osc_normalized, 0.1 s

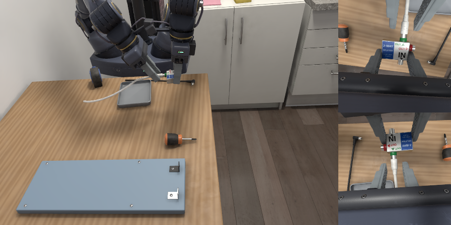R 483 189 135, -9 50 -86, 98 18 0, 30. L 484 256 134, 3 -17 -99, -98 -18 0, 49. Camera 1201 401 582, -75 -19 -63, -17 98 -9

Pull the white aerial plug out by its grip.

[0.000, 0.000, 0.000, 0.000, 0.000, 0.000, 0.99, 0.000, 0.000, 0.000, 0.000, 0.000, 0.000, 0.29]
